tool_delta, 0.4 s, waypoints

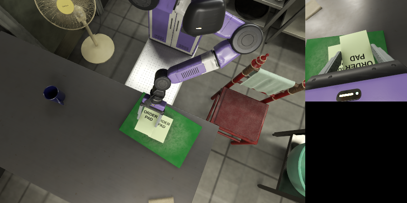R -19 953 132, -26 78 -57, -91 0 41, 89. Camera 1928, 1 97 24, 100 -1 0

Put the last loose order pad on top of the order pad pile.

R485432519500500500490
